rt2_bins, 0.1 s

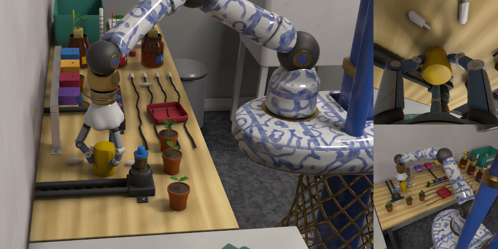R 593 173 42, 0 0 -100, -100 -6 0, 46, tips 0 -30 146, 29 17 146, -24 15 145. Camera 691 1384 761, -21 -86 -46, -98 21 5

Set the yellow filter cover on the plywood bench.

0 128 128 129 128 128 128 200 128 122 132 134 132 135 121 131 134
